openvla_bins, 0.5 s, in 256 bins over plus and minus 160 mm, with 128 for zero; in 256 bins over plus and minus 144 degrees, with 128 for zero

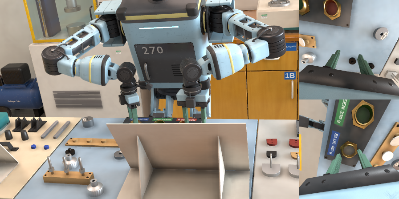R -68 79 1843, 12 91 41, 31 35 -88, 50. L 170 82 1632, 12 91 40, 93 4 -36, 55. Base. Camera 862, -12 -91 -41

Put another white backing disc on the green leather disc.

55 110 117 125 107 119 116 44 140 153 129 138 132 120 128 128 128
